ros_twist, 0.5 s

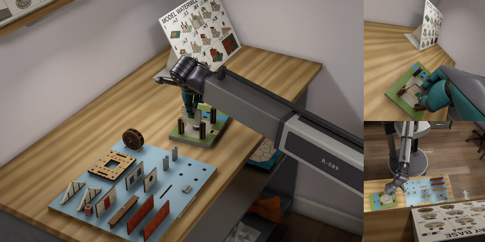R 679 -432 971, 0 4 -100, -10 -99 -4, 0, tips 15 39 122, 23 55 121, 7 54 123, -8 29 64, -17 31 57. Base. Camera 336 1049 1954, 20 -80 -56, -97 -24 -2

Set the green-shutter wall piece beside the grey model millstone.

twist: {linear: {x: 0.000, y: 0.000, z: -0.074}, angular: {x: 0.00, y: 0.00, z: 0.00}}
gripper: {position: 0.000}
thumb: {thumb_x: 0.000, thumb_y: 0.000, thumb_z: 0.000}
index: {index_x: 0.000, index_y: 0.000, index_z: 0.000}
middle: {middle_x: 0.000, middle_y: 0.000, middle_z: 0.000}
ring: {ring_x: 0.000, ring_y: 0.000, ring_z: 0.000}
little: {little_x: 0.000, little_y: 0.000, little_z: 0.000}
cmd_vel: {linear: {x: 0.000, y: 0.000}, angular: {z: 0.000}}
